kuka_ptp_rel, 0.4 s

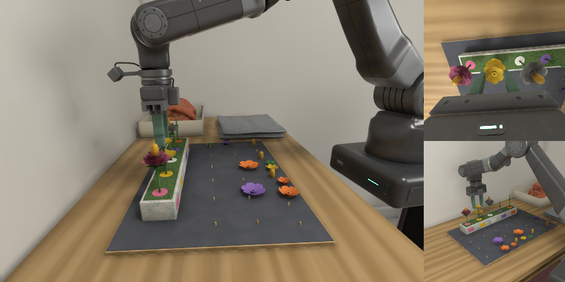R joints -7 53 53 0 74 14, 712 12 149, 0 0 -100, -13 -99 0, 41. Torso joints 441. Camera 673 522 309, -14 -94 -33, -99 16 -3

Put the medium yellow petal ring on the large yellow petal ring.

PTP_REL {A1 0.07, A2 0.21, A3 0.25, A4 0.00, A5 -0.46, A6 -0.07}
GRIP(41.0)
